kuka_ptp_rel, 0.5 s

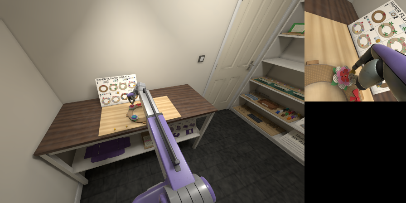R joints 5 96 221 27 -69 -48, 823 27 110, 0 0 -100, 77 64 0, 0, tips 15 37 122, 16 63 122, 6 35 81, -8 30 73, -18 31 66. Torso joints 593. Base. Camera 36 138 735, 72 -30 -62, -38 -92 0

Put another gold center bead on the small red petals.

PTP_REL {A1 0.31, A2 -2.24, A3 -5.7, A4 2.11, A5 3.07, A6 -2.03}
GRIP(0.1)
